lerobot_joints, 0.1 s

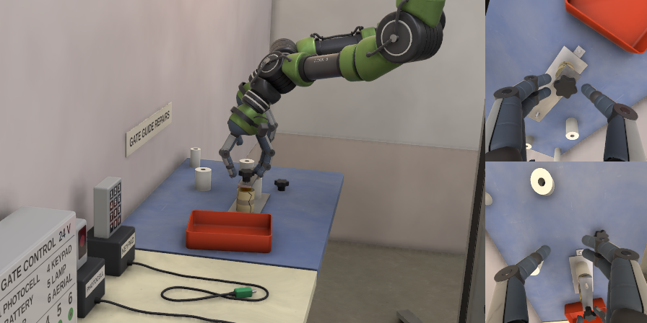R joints -9 -3 81 -13 -40 -160, 494 -172 115, 0 0 -100, -100 7 0, 48, tips 0 -33 146, 12 32 147, -12 32 146. L joints -31 3 73 -40 -62 -102, 465 60 105, -1 0 -100, 85 52 -1, 46, tips 0 32 145, 12 -31 147, -12 -31 146. Torso joints 839. Base. Camera 161 1812 633, 17 -95 -27, -98 -19 4
{"right_j1.pos": -9.0, "right_j2.pos": -3.0, "right_j3.pos": 81.4, "right_j4.pos": -13.0, "right_j5.pos": -39.9, "right_j6.pos": -160.1, "right_grip.pos": 38, "right_thumb_x.pos": 0.0, "right_thumb_y.pos": -32.8, "right_thumb_z.pos": 145.6, "right_index_x.pos": 11.5, "right_index_y.pos": 32.0, "right_index_z.pos": 146.8, "right_middle_x.pos": -11.5, "right_middle_y.pos": 32.0, "right_middle_z.pos": 146.4, "left_j1.pos": -31.4, "left_j2.pos": 3.1, "left_j3.pos": 72.9, "left_j4.pos": -40.0, "left_j5.pos": -62.4, "left_j6.pos": -102.4, "left_grip.pos": 36, "left_thumb_x.pos": 0.0, "left_thumb_y.pos": 32.2, "left_thumb_z.pos": 145.4, "left_index_x.pos": 11.5, "left_index_y.pos": -30.5, "left_index_z.pos": 146.5, "left_middle_x.pos": -11.5, "left_middle_y.pos": -30.7, "left_middle_z.pos": 146.3, "t1.pos": 838.9, "forward.pos": 0.0, "left.pos": 0.0, "turn_left.pos": 0.0}

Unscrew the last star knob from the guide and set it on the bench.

{"right_j1.pos": -8.9, "right_j2.pos": -2.9, "right_j3.pos": 81.4, "right_j4.pos": -13.0, "right_j5.pos": -39.9, "right_j6.pos": -160.1, "right_grip.pos": 38, "right_thumb_x.pos": 0.0, "right_thumb_y.pos": -33.1, "right_thumb_z.pos": 145.6, "right_index_x.pos": 11.5, "right_index_y.pos": 31.9, "right_index_z.pos": 146.9, "right_middle_x.pos": -11.5, "right_middle_y.pos": 32.2, "right_middle_z.pos": 146.3, "left_j1.pos": -29.7, "left_j2.pos": 0.5, "left_j3.pos": 75.8, "left_j4.pos": -36.2, "left_j5.pos": -52.3, "left_j6.pos": -116.9, "left_grip.pos": 21, "left_thumb_x.pos": 0.0, "left_thumb_y.pos": 21.2, "left_thumb_z.pos": 145.4, "left_index_x.pos": 11.5, "left_index_y.pos": -19.4, "left_index_z.pos": 146.5, "left_middle_x.pos": -11.5, "left_middle_y.pos": -19.7, "left_middle_z.pos": 146.3, "t1.pos": 838.9, "forward.pos": -0.1, "left.pos": -0.1, "turn_left.pos": 0.0}
